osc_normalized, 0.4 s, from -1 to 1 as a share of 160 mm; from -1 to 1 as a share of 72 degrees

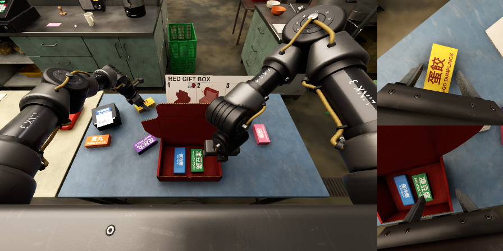R 353 -108 134, 18 1 -98, 1 -100 0, 74. L 715 266 23, 21 -27 -94, -79 -61 0, 81. Base. Head 0 56. Camera 121 2 685, 56 0 -83, 0 -100 0

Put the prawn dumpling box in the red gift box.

[0.106, -0.661, -0.013, 0.001, -0.002, 0.001, -0.40, 0.004, -0.004, -0.005, -0.001, 0.002, -0.001, 0.23, 0.000, 0.000, 0.000, 0.000, 0.000]
